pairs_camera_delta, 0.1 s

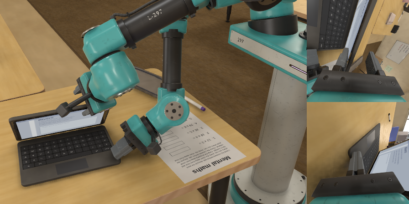R -97 134 949, -79 61 3, -50 -63 -60, 0. L -172 -4 898, -49 26 83, -39 -92 6, 48. Camera 1271, 2 -86 -52

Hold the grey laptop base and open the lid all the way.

R: position x=+0 y=+4 z=+2 rotation rx=+0.1 ry=+0.2 rz=-0.5 grip=+1 | L: position x=-13 y=-36 z=+17 rotation rx=-1.2 ry=-0.2 rz=-1.2 grip=-1
